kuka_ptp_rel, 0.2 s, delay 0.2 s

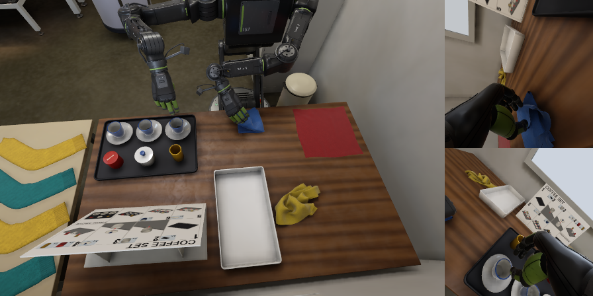R joints 85 80 -71 108 81 -68 21, 479 -383 171, 0 1 -100, 99 14 0, 24, tips 15 27 124, 24 66 126, 6 67 125, -10 40 66, -22 39 60. L joints 77 -23 -90 62 32 -114 66, 466 -113 52, 1 57 -82, -100 -3 -3, 26, tips 15 -26 124, 21 -68 125, 4 -68 125, -13 -68 122, -28 -70 109. Torso joints 319. Base. Camera 987 -245 802, -44 5 -90, 9 100 1

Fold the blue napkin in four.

R: PTP_REL {A1 -0.05, A2 0.01, A3 -0.03, A4 0.04, A5 -0.05, A6 0.07, A7 0.04}
L: PTP_REL {A1 0.91, A2 0.89, A3 0.59, A4 1.85, A5 1.24, A6 0.59, A7 1.89}
L: GRIP(33.7)
